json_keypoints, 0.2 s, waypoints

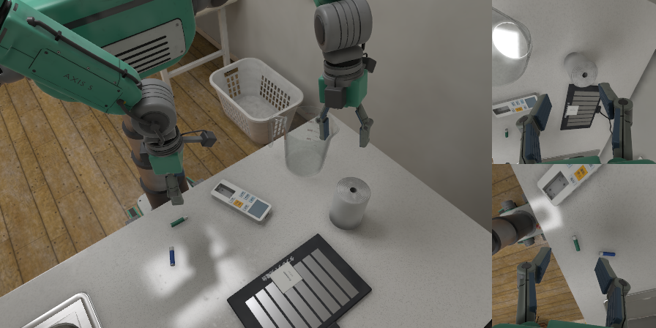R 395 -54 130, 0 0 -100, 86 -52 0, 63. L 559 247 218, 25 -2 -97, 89 40 22, 67. Base. Camera 857 -171 729, -54 34 -77, 58 81 -5
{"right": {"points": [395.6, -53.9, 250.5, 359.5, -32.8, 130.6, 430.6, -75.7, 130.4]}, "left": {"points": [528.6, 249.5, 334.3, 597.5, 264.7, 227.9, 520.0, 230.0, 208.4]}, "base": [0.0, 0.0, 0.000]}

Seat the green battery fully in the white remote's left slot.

{"right": {"points": [394.2, -55.0, 200.1, 368.6, -49.4, 80.1, 419.7, -59.9, 80.1]}, "left": {"points": [519.7, 233.2, 301.0, 578.1, 211.5, 195.7, 533.2, 212.3, 181.2]}, "base": [0.0, -0.1, 0.000]}
